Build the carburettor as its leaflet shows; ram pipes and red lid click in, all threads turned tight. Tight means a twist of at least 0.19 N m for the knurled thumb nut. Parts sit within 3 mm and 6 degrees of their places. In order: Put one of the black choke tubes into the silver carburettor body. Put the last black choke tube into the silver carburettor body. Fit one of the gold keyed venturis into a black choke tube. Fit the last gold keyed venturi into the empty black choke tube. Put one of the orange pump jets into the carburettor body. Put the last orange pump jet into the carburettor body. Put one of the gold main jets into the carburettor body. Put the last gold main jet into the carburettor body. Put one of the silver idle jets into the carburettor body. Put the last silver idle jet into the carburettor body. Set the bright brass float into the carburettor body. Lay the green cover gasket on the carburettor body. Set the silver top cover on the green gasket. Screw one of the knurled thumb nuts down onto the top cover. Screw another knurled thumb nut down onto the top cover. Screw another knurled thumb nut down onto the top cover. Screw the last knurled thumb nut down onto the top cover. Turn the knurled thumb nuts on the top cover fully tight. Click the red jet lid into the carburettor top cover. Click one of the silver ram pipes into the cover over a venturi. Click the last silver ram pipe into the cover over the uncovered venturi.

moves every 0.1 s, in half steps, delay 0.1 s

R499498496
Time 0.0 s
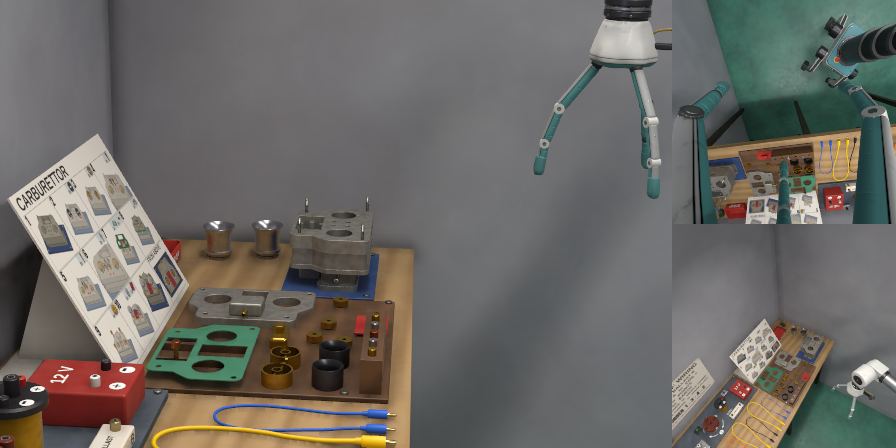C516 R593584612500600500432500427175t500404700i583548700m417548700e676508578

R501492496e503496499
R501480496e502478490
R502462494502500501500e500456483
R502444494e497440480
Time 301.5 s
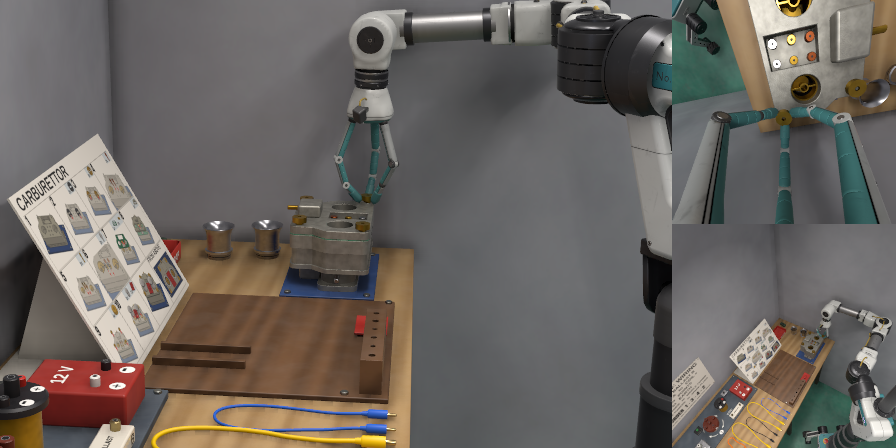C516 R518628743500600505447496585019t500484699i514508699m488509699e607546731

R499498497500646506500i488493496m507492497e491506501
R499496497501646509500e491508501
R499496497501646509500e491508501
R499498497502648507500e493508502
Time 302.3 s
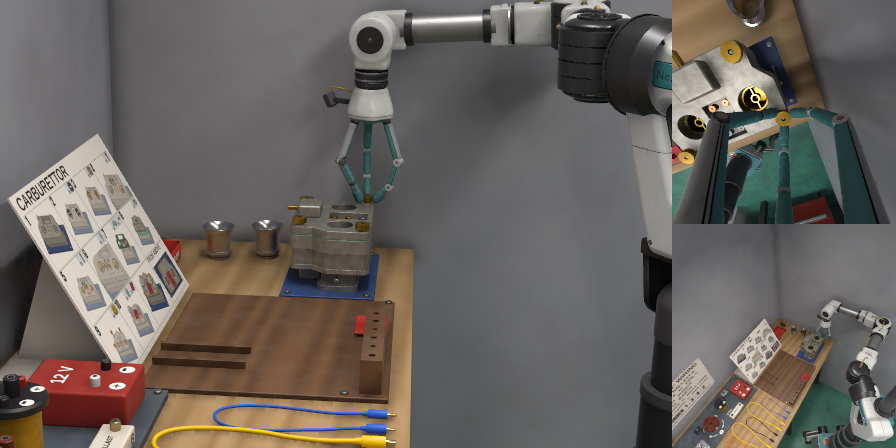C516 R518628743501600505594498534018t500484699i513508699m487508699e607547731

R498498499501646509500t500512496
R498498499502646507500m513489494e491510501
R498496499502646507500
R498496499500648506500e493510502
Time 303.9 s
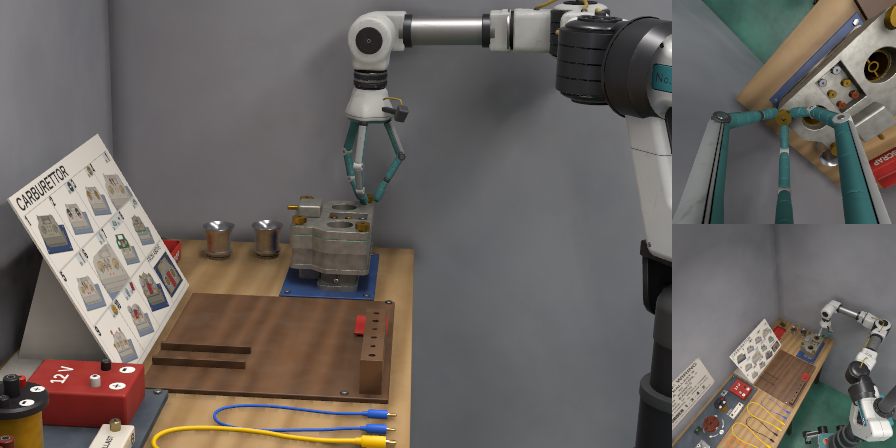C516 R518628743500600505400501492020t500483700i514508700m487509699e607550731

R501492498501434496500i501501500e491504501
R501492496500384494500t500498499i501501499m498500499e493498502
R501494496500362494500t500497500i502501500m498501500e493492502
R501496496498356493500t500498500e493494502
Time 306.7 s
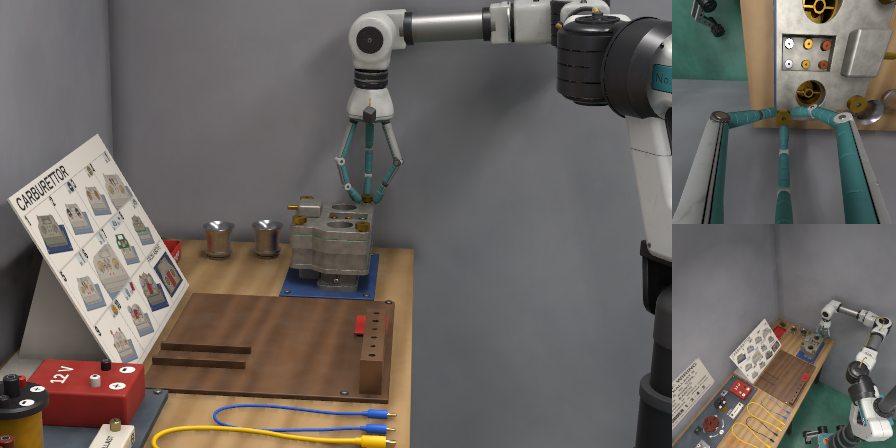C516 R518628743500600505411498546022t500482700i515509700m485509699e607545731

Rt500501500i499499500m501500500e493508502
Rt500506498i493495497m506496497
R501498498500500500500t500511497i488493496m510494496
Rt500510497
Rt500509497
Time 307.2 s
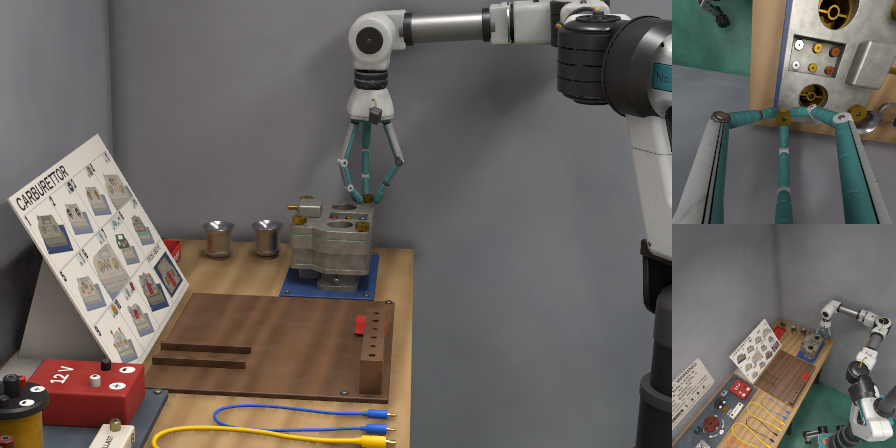C516 R518628743501600505410498543019t500483699i514508699m487508699e607545731

R501498498501526503500t500511497i486492495m512493496
R501498498501574504500t500512496i485491494m514492495e493508502
R501498498500616506500t500514496i482491493m516490494
R501498498500638506500t500514495i481491492m516489493e493508502
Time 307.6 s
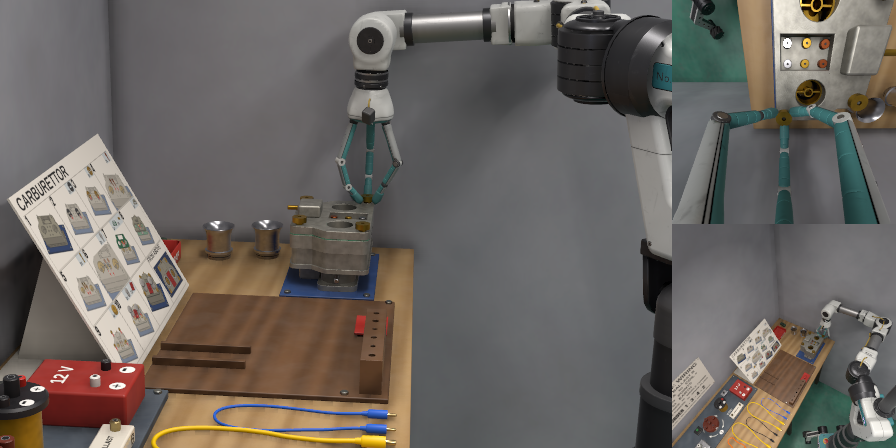C516 R518628743500600505431497572019t500484699i515507699m488508699e607546731

R501498498500644506500i480492492
R501498498502646507500e491508501
R501496498502648507500
R501496498502648507500t500514495i479492492m517488492e496508501
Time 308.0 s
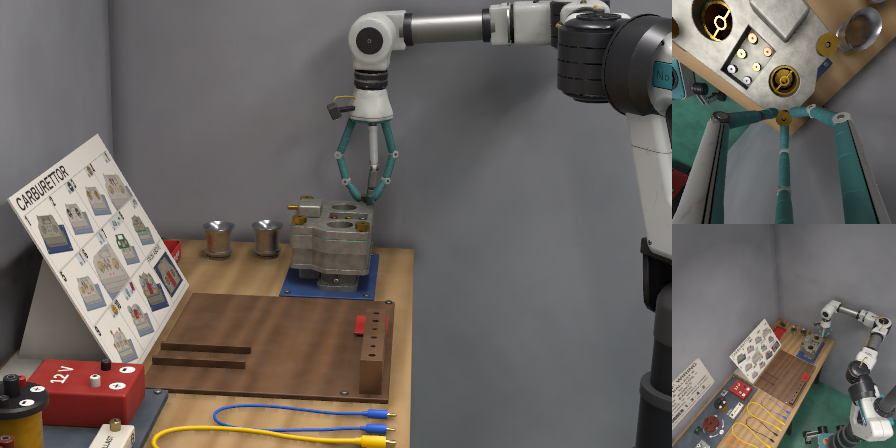C516 R518628743501600505511495599018t500484699i514507699m487508699e607546731

R501498498501646509500t500515495i478491491m518487492e491508501
R501498498501646509500e493512502
R501496498501646509500t500510497i485494495m512491495
R499498497499646508500e493506502
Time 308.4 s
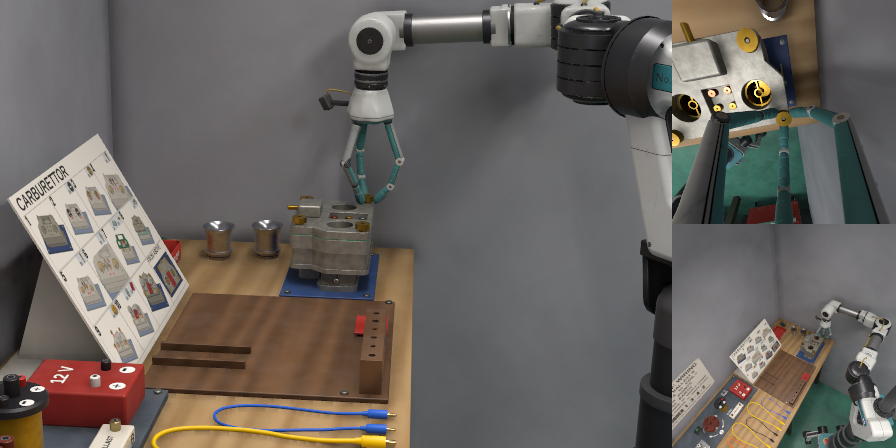C516 R518628743500600505584497554018t500484699i514508699m487508699e607547731

R499498496500646506500e491508501
R499498496500646506500m514491495
R499496496502646507500e491508501
R499496497502646507500
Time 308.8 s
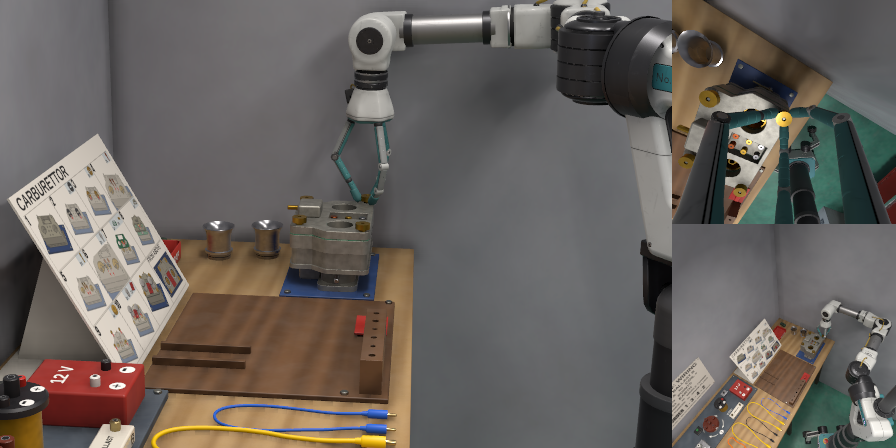C516 R518628743501600504595501469019t500484699i514508699m487508699e607547731

R499498497502646507500e493512502
R499498497502648507500
R499498497502648507500e493510502
R499498497502646507500t500511497i483493494m513489495
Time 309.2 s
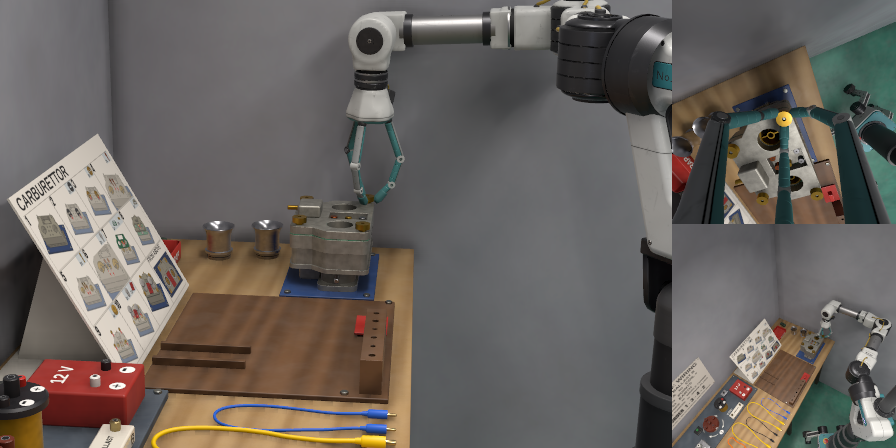C516 R518628743501600505535504406019t500484699i514508699m487508699e607548731

R499498497501646509500t500512496i481492492m516488493e496512501
R499498497501646509500t500514495i479491491m518487492e491512501
R499496497499646508500i479491491
R498496499500646506500i481492492m517489492e491512501
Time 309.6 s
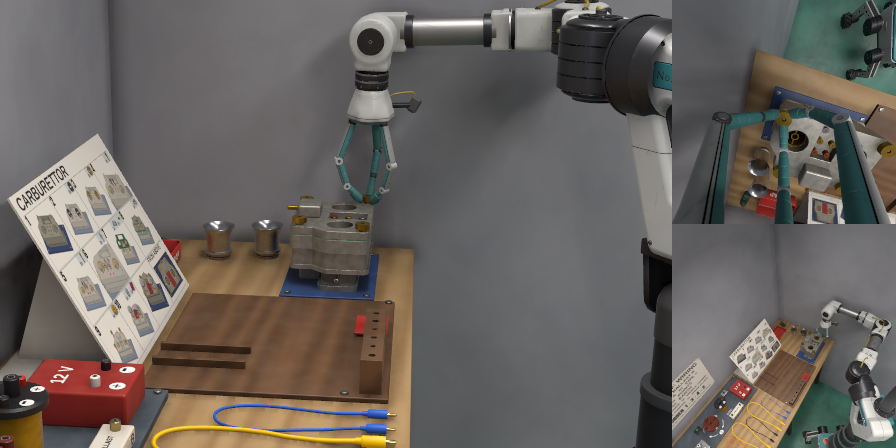C516 R518628743500600505450504414013t500487698i511507698m488506698e607549731

R498496499500646506500
R498496499502648507500i480492492e491516501
R498496499500620506500t500506499i489496497m509494497
R498494499501574504500t500501500i499500500m500499500
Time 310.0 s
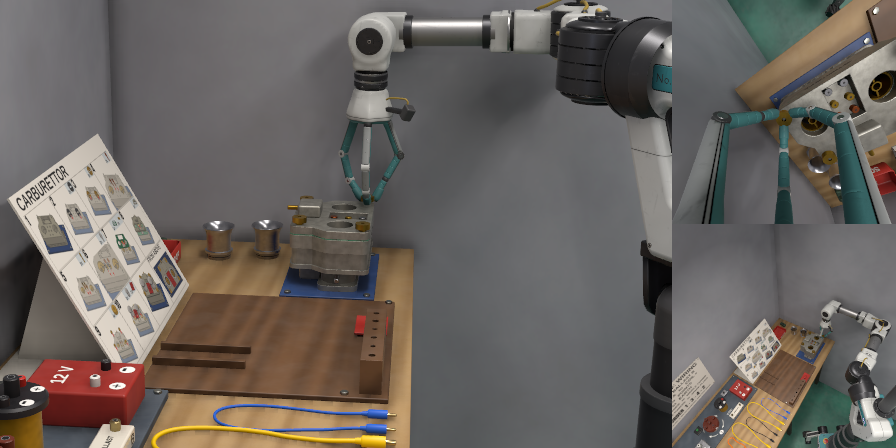C516 R518628743501600505402501482016t500485698i513506698m487507699e607551731

R500494500500504500500t500501500i500501500m499500500
R498492499501434496500t500500499i499501499m499500499e491496501
R499492497499384496500t500500499i499501499e491496501
R499492497500362494500t500499499i500501499m499501499e493494502
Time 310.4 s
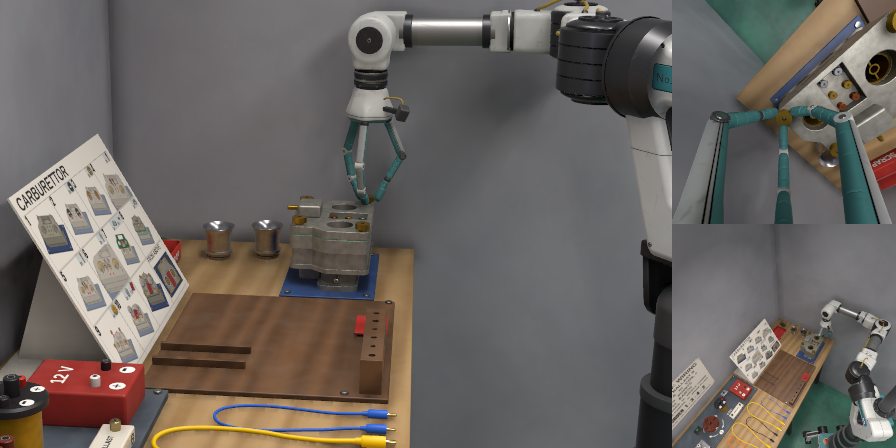C516 R518628743501600505408502461022t500483698i515509699m485508698e607550731

R501494498500356494500e493494502
R501498496500356494500m499501500e493494502
R501500496501356492500e491496501
R501498496501356492500e491498501
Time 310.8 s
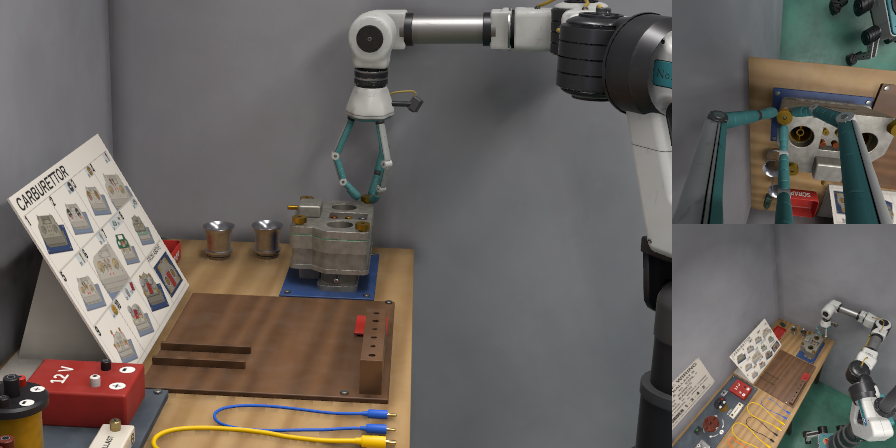C516 R518627743500600505471505404024t500482698i516510698m484509698e607549731

R499498497500354494500i501500500m499501500
R501496498500354494500e491500501
R501498498500356494500
R501498496501356492500t500499501m499501501e491500501
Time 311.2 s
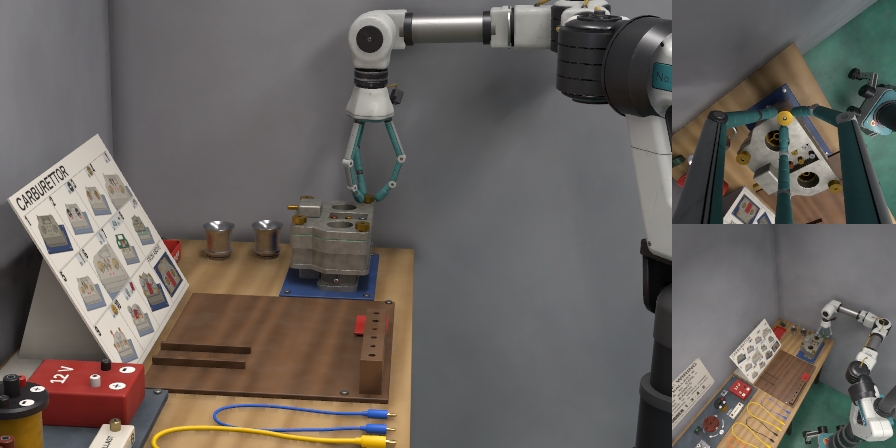C516 R518627743500600505555504417025t500482698i517510699m483510698e607548731

R501498496501356492500t500498501i501501501
R499498496500354494500t500498501e491500501
R501498498498356493500t500498501i501501501m499500501e493502502
R501498498498356493500e493506502
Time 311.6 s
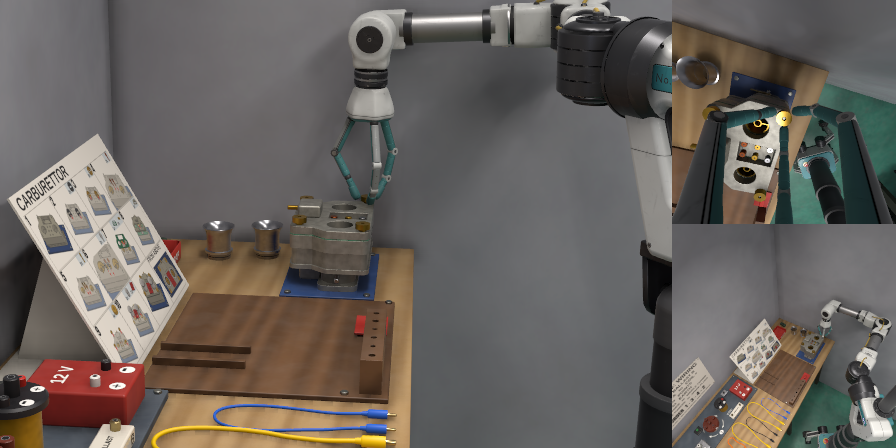C516 R518627743500600505599500489029t500480699i518511699m482510699e607547731

R501498498500356494500i501500500m499500500
R499498496500354494500t500499500e491502501
R499496496500356494500
R499496496501356492500e491502501
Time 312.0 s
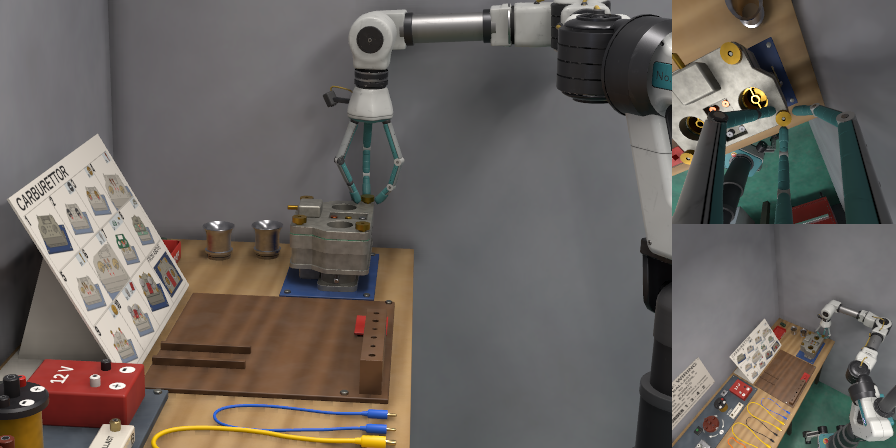C516 R518628743500600505572497570030t500478700i519511700m481510699e607546731

R501498498501356492500
R501498498500354494500e491502501
R501498498498356493500e493506502
R501498498498356493500
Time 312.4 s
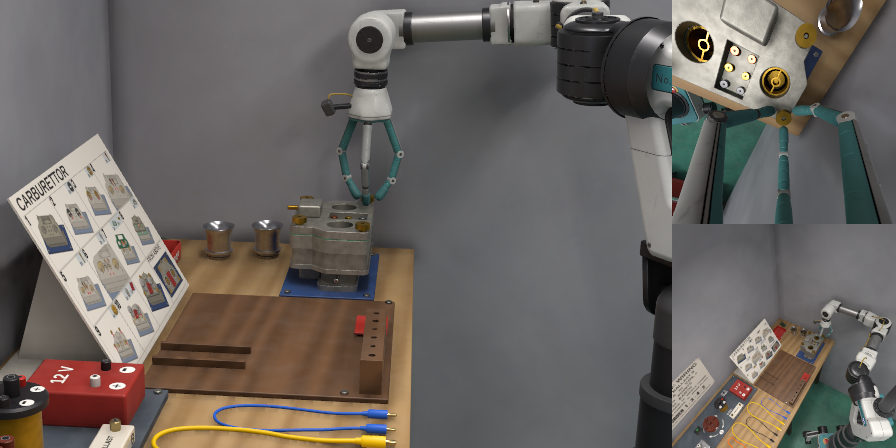C516 R518628743500600505492495600031t500478700i519511700m481510699e607546731

R501500498501356492500t500505500i495498500m504498500e493506502
R499502496500354494500
R499502496500382494500t500505500i496498500m504498500
R501500498499428496500t500501500i496497500m504498500
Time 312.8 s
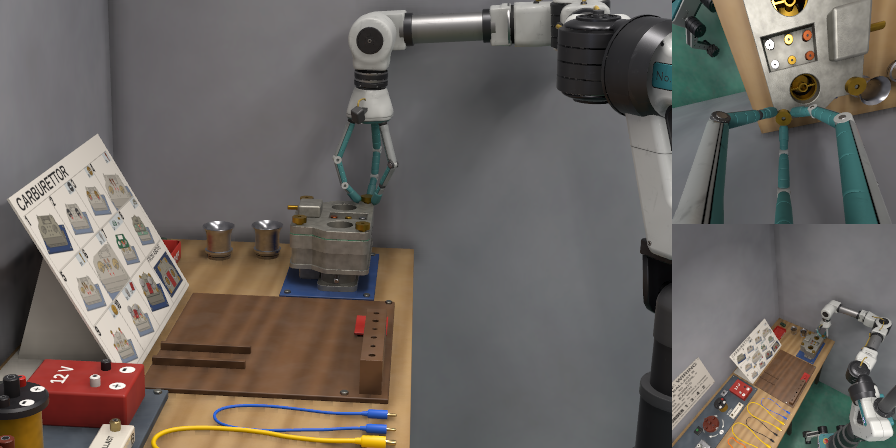C516 R518628743500600505420497560022t500482700i515509700m485509699e607546731

Ri500499500m504498500
Rm504498500
Rm505498500
Rm505497500
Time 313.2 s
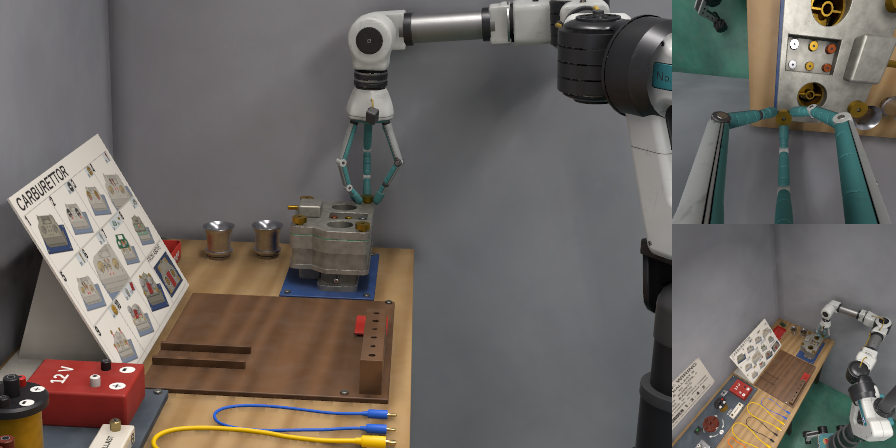C516 R518628743501600505413498549021t500482700i516508700m487507700e607545731

Rm505497500
Rm506497500
R499500496500514500500m502499500e497512501
R499500496501554503500t500507498i492496497m509495496
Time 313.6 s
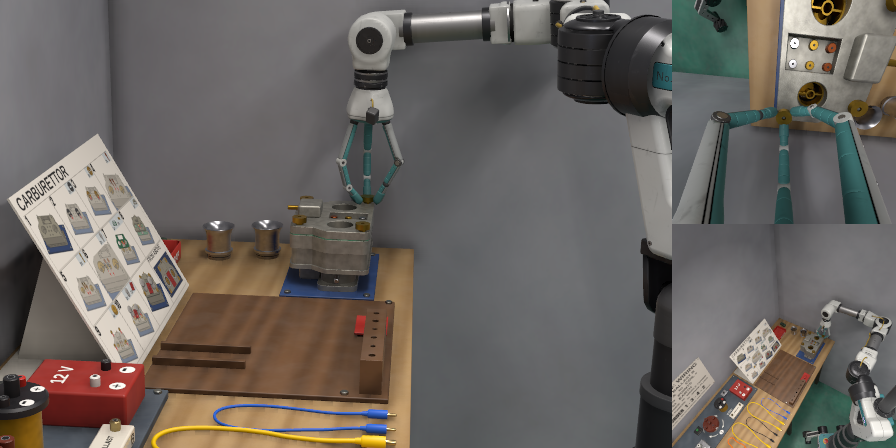C516 R518628743501600505414498551019t500482700i516509700m490506701e607545731

R499500496501596504500t500513496i484491494m516490492e491508501
R499498496500624506500t500517494i478488491m523486489e496506501
R499496496499632508500
R499496496502634507500m518484491e497508501
